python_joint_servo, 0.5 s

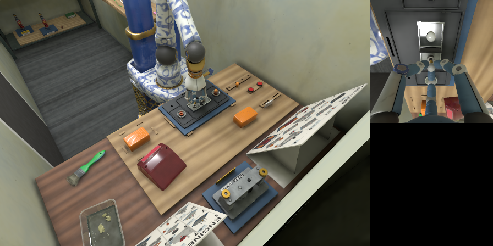R joints 51 -6 38 131 5 54 14, 346 -52 853, 0 1 -100, 86 -50 0, 12, tips 0 -14 146, 12 7 147, -12 7 146. Torso joints 365. Base. Camera 878 -520 1574, -49 37 -79, 63 78 -2
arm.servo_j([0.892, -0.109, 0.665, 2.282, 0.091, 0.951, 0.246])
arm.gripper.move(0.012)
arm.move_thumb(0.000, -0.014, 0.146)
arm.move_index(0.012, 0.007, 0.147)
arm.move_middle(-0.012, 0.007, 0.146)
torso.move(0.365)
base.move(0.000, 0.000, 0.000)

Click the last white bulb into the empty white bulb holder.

arm.servo_j([0.886, -0.054, 0.685, 2.298, 0.038, 0.903, 0.303])
arm.gripper.move(0.000)
arm.move_thumb(0.000, -0.006, 0.142)
arm.move_index(0.001, 0.001, 0.140)
arm.move_middle(-0.002, 0.001, 0.141)
